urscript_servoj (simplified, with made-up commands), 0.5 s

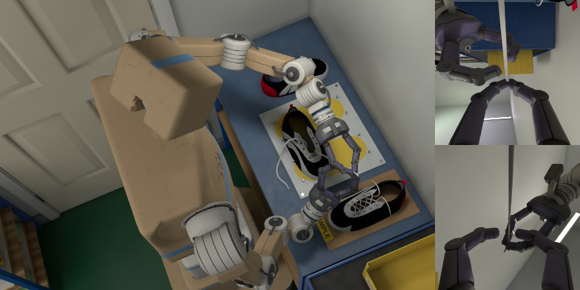R joints 9 8 -56 58 63 52 -4, 434 -135 251, 75 30 59, -64 56 52, 24, tips 0 -21 130, 0 20 130. L joints 55 5 -61 70 -41 7 -48, 431 -153 283, 6 -95 -30, 100 6 0, 0, tips 0 7 146, 0 -4 147. Torso joints 620. Base. Camera 51 -580 1660, 5 43 -90, 92 -37 -12
right: servoj([0.1517, 0.1396, -0.9724, 1.0191, 1.0959, 0.8991, -0.0749])
right: rq_move(207)
right: set_thumb([0.000, -0.021, 0.130])
right: set_index([0.000, 0.020, 0.130])
left: servoj([0.9584, 0.0882, -1.0677, 1.2239, -0.7182, 0.1220, -0.8298])
left: rq_move(255)
left: set_thumb([0.000, 0.007, 0.146])
left: set_index([0.000, -0.004, 0.147])
set_torso([0.620])
set_base([0.000, 0.000, 0.0000])

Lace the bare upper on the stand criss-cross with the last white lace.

right: servoj([0.1556, 0.1404, -0.9757, 1.0197, 1.0929, 0.8930, -0.0776])
right: rq_move(228)
right: set_thumb([0.000, -0.015, 0.130])
right: set_index([0.000, 0.015, 0.130])
left: servoj([0.9580, 0.0884, -1.0676, 1.2250, -0.7181, 0.1214, -0.8296])
left: set_thumb([0.000, -0.016, 0.134])
left: set_index([0.000, 0.028, 0.126])
set_base([0.000, 0.000, -0.0001])
